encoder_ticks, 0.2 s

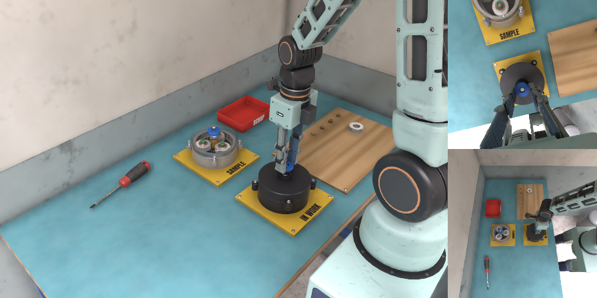R joints 17 11 -3 134 1 34 -20, 343 -111 991, 1 -1 -100, 0 -100 1, 34. Torso joints 417. Base. Camera -68 522 1583, 56 -57 -60, -72 -70 -1
2238,2174,2014,3575,2056,2437,1818,34,417,0,0,2048

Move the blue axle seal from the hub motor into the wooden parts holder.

2237,2142,2012,3565,2053,2481,1819,0,417,0,0,2048
